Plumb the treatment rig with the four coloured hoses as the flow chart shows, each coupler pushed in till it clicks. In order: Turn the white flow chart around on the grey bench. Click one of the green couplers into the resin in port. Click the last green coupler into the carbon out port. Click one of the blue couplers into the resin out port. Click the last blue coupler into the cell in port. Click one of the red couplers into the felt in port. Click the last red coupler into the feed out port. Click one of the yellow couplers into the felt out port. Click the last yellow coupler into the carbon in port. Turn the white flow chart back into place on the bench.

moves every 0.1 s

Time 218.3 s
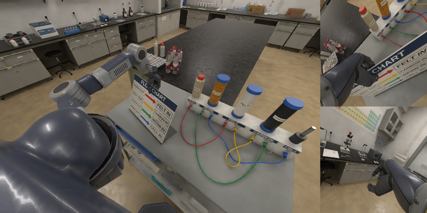C546 R626604176535584457516450415015t515526624i515569626m507543574r490540566l478539559e556631194 L484610389480597483426474438023t515469624i521429625m504433625r487434622l472432609e418569331 E539546

L500494499t500523500i500485500m500485500l500485500
L501490500t500512500i500494500l500490500
L502485501t500502501i500502500m500498500
L503482501e504486505
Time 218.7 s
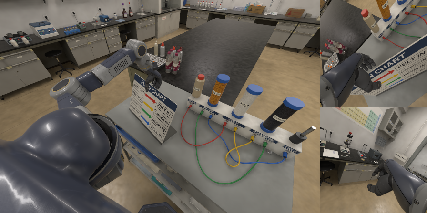C546 R626604176535584457516450415015t515526624i515569626m507543574r490540566l478539559e556631194 L485605389480597483426474438051t515487624i521420625m504421625r487421622l472419610e419567332 E539546

L503479501
L504476502t500499500
L504475502
L502475501
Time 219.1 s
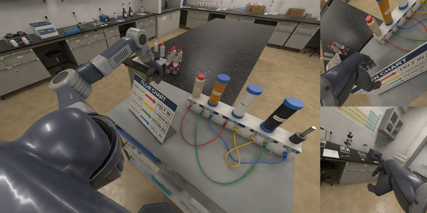C546 R626604176535584457516450415015t515526624i515569626m507543574r490540566l478539559e556631194 L486595391480597483426474438050t515486625i521421626m504421625r487421622l472419610e421561335 E539546

L500476499
L496476497
L487479492e494488496
L478482488500499500500e483491488
